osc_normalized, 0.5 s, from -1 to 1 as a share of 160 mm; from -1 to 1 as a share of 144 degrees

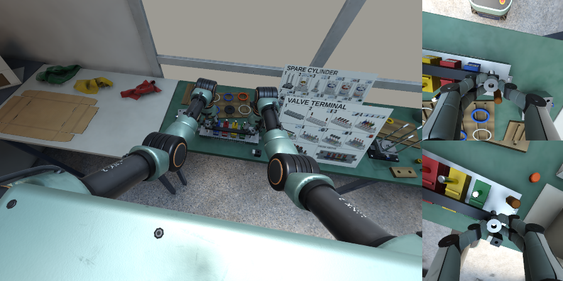R 610 -112 91, 0 0 -100, 44 -90 0, 15, tips 0 -16 145, 12 16 146, -12 16 146. L 612 113 91, 0 0 -100, -13 99 0, 15, tips 0 16 145, 12 -16 146, -12 -16 146. Base. Camera 123 11 788, 50 8 -86, 17 -99 0

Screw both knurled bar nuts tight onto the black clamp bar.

[0.020, -0.002, -0.001, 0.002, 0.000, -0.420, 0.99, 0.000, -0.029, 0.014, 0.000, 0.027, 0.011, 0.000, 0.027, 0.012, 0.013, -0.011, -0.001, -0.001, 0.002, -0.420, 1.00, 0.000, 0.050, 0.028, 0.000, -0.039, 0.018, 0.000, -0.045, 0.018, 0.000, 0.000, 0.000]
